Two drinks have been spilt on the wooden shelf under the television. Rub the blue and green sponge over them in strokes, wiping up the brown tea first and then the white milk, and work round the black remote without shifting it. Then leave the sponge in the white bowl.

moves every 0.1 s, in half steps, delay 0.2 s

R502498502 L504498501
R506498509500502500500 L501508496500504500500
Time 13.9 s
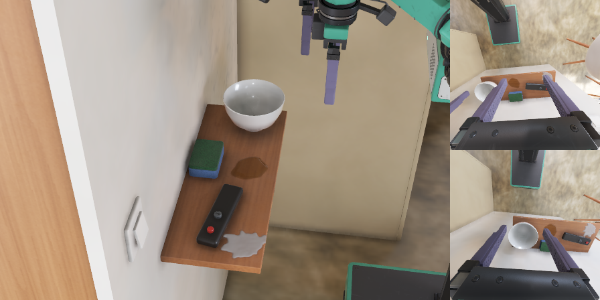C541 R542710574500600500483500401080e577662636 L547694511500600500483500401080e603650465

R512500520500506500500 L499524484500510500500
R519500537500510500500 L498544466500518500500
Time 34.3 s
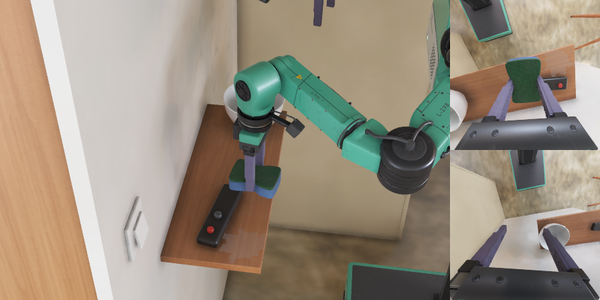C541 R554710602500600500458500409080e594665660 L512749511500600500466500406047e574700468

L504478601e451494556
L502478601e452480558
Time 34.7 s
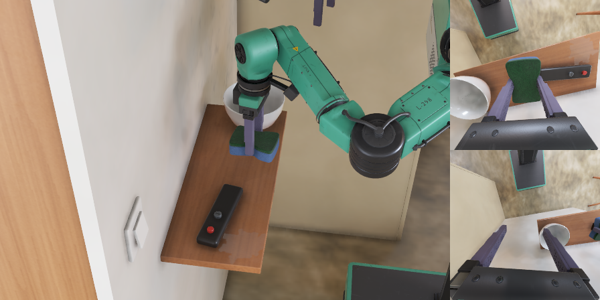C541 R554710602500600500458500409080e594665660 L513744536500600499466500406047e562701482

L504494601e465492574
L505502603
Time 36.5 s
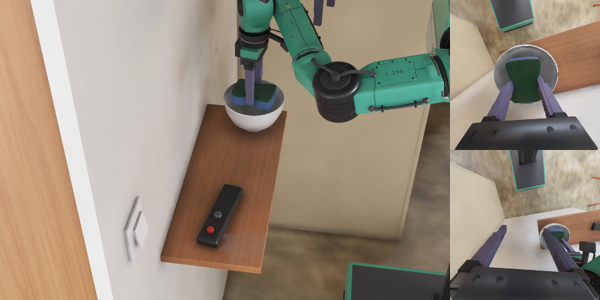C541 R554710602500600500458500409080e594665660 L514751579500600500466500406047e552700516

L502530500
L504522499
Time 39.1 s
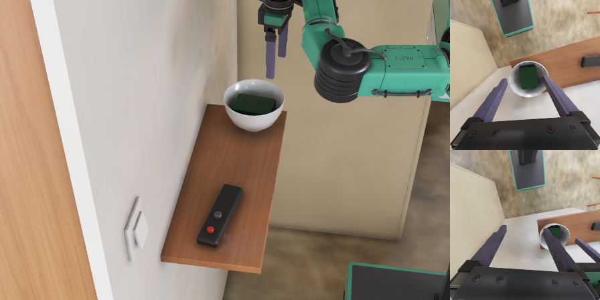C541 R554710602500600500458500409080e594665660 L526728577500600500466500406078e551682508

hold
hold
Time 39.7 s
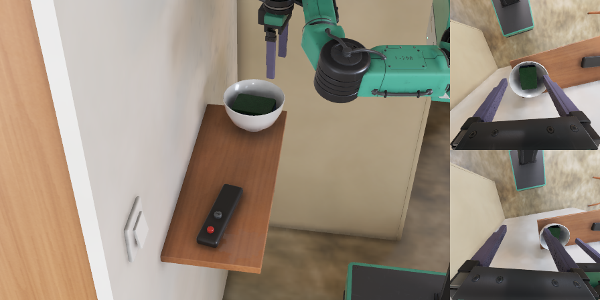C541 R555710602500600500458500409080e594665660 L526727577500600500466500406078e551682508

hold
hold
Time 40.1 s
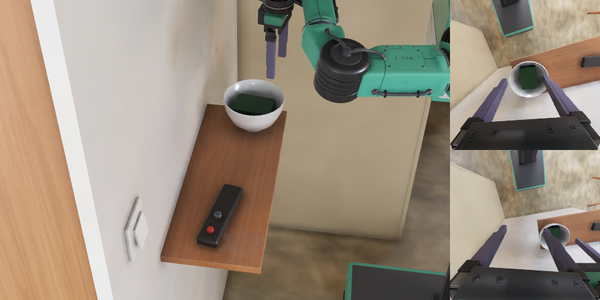C541 R555710602500600500458500409080e594665660 L526727577500600500466500406078e551682508

hold
hold
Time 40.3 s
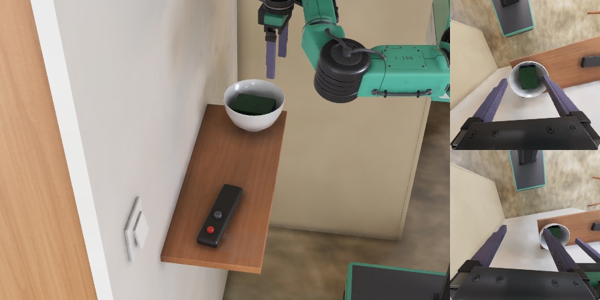C541 R555710602500600500458500409080e594665660 L526727577500600500466500406078e551682508

done
